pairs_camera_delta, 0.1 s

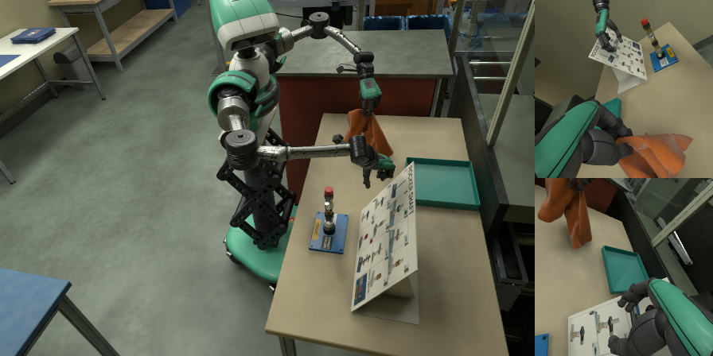R 351 8 1218, 11 74 67, 80 -46 38, 44, tips 15 17 124, 24 77 125, 6 77 125, -10 40 66, -21 40 59. L 407 -268 1534, 12 80 59, -8 -59 81, 0, tips 13 -39 126, 25 -48 125, 5 -51 127, -10 -43 56, -22 -42 51. Base. Camera 1922, -12 -74 -66

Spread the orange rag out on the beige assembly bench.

R: position x=+0 y=+0 z=+0 thumb thumb_x=+0 thumb_y=+0 thumb_z=+0 index index_x=+1 index_y=-1 index_z=+0 middle middle_x=+0 middle_y=+0 middle_z=+0 ring ring_x=+0 ring_y=+0 ring_z=-1 little little_x=+0 little_y=+0 little_z=+0 | L: position x=-10 y=-17 z=-51 rotation rx=-3.2 ry=-4.2 rz=-3.8 grip=+1 thumb thumb_x=+4 thumb_y=-23 thumb_z=-9 index index_x=-4 index_y=+8 index_z=-4 middle middle_x=+1 middle_y=+12 middle_z=-7 ring ring_x=+0 ring_y=-1 ring_z=+0 little little_x=+0 little_y=+0 little_z=+0 | base forward=+0 left=+0 turn_left=+0.0
